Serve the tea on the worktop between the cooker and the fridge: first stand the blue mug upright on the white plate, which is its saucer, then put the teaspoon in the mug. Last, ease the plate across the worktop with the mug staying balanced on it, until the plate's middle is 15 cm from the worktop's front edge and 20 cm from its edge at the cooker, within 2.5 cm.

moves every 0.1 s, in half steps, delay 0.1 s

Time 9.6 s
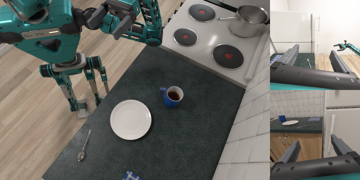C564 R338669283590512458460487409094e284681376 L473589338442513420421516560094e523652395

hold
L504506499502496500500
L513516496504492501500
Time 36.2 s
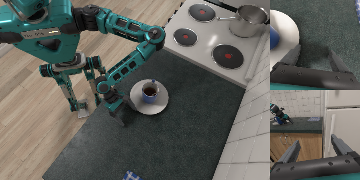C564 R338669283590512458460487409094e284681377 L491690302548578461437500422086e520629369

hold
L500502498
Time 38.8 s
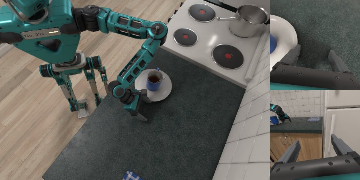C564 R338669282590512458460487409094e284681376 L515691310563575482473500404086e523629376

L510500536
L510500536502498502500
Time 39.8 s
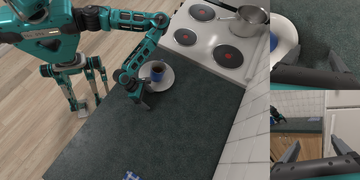C564 R338669283590512458460487409094e284681376 L518691324562576483473500404086e526630391

L499498496
L498492489
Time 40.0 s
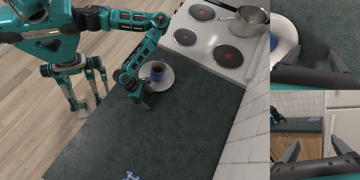C564 R338669283590512458460487409094e284681376 L518691324562576483473500404086e526630390

L495478481
L492462474500502500508
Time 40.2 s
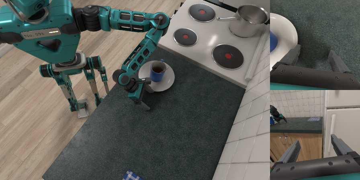C564 R338669283590512458460487409094e284681377 L518689322562576483474500404086e526629389

L489440466
L486424461e493470468
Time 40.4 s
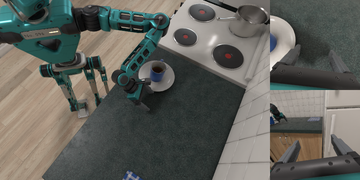C564 R338669283590512458460487409094e284681377 L517686320562576483473500404086e526629388

L484422461
L486428465
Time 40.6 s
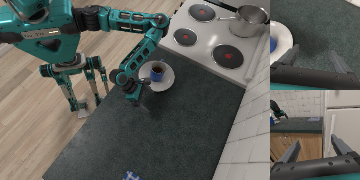C564 R338669283590512458460487409094e284681377 L516678316562576482473500404094e525626384

L490446474
L494466485
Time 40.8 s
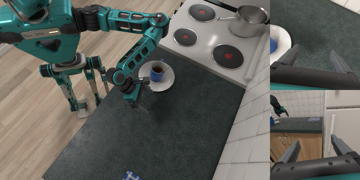C564 R338669283590512458460487409094e284681377 L514670312562577483473500404094e524623381

L497482491
hold
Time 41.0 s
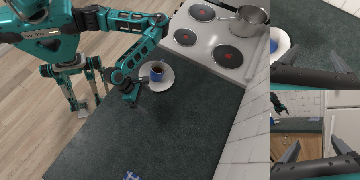C564 R338669283590512458460487409094e284681377 L514665310562576483473500404094e523621379

hold
hold
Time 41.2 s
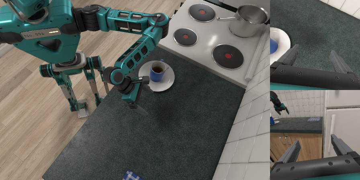C564 R338669283590512458460487409094e284681377 L513665310562576483473500404094e523621379

hold
hold
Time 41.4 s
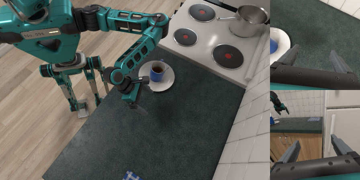C564 R338669283590512458460487409094e284681377 L513665310562576483473500404094e523621379

hold
hold
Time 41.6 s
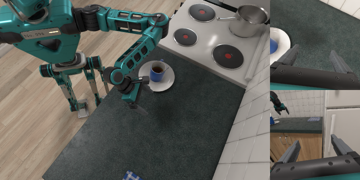C564 R338669283590512458460487409094e284681377 L514665310562576483473500404094e523621379

hold
hold
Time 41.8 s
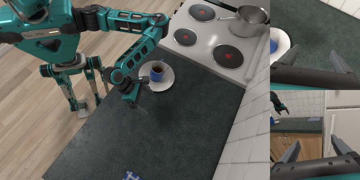C564 R338669283590512458460487409094e284681377 L514665310562576483473500404094e523621379

hold
hold
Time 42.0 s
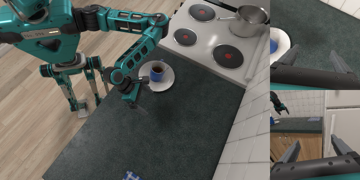C564 R338669283590512458460487409094e284681377 L514665310562576483473500404094e523621379

hold
hold
